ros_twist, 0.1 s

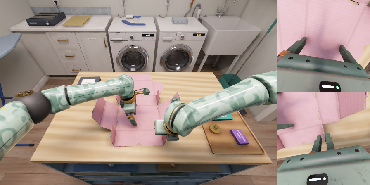R 355 -112 74, 26 0 -96, 2 -100 1, 16. L 479 22 20, 0 -17 -98, -100 -2 0, 110. Base. Head 0 47. Camera 133 0 554, 68 0 -73, 0 -100 0

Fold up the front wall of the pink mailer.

right_twist: {linear: {x: 0.001, y: 0.000, z: -0.023}, angular: {x: -0.01, y: 0.00, z: -0.02}}
right_gripper: {position: 0.012}
left_twist: {linear: {x: -0.002, y: 0.002, z: -0.028}, angular: {x: 0.00, y: 0.00, z: 0.00}}
left_gripper: {position: 0.110}
cmd_vel: {linear: {x: 0.000, y: 0.000}, angular: {z: 0.00}}
head: {pan: 0.00, tilt: 0.00}
